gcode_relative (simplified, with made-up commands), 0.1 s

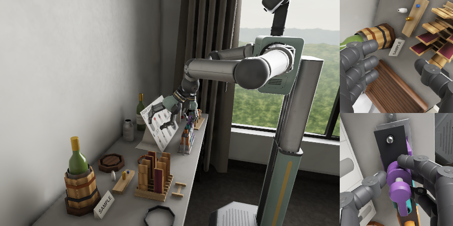R 487 -170 937, 1 0 -100, -99 12 -1, 28, tips 0 -20 144, 23 10 144, 0 25 147, -23 13 145. L 565 381 1132, 59 18 -79, -73 -30 -61, 48, tips 0 34 145, 23 -32 147, 0 -32 147, -23 -32 147. Base. Camera 299 1258 1533, 21 -91 -36, -97 -24 3

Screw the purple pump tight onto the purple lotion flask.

T1 G91 G1 X-0.9 Y-0.4 Z0.3 A0.0 B0.1 C-12.4 S12.7
T2 G91 G1 X0.0 Y0.0 Z0.0 A0.0 B0.0 C0.0 S47.6
